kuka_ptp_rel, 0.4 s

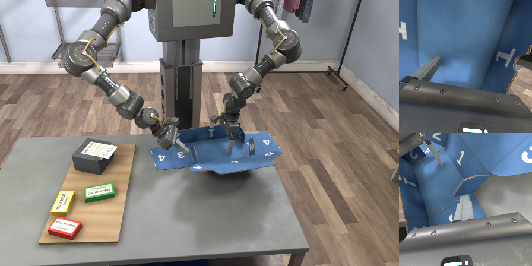R joints 63 42 -115 94 -5 -2 59, 492 -154 61, 27 67 -69, 93 -36 1, 0. L joints 72 7 -122 88 -47 -16 76, 428 45 15, 1 -14 -99, -100 5 -2, 110. Torso joints 798. Base. Camera 1484 -459 876, -77 28 -57, 32 95 4

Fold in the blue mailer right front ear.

R: PTP_REL {A1 -1.28, A2 8.24, A3 -4.25, A4 8.28, A5 -0.33, A6 -0.71, A7 -9.03}
L: PTP_REL {A1 -0.02, A2 -0.02, A3 -0.01, A4 -0.10, A5 0.02, A6 0.06, A7 -0.05}
L: GRIP(110.0)
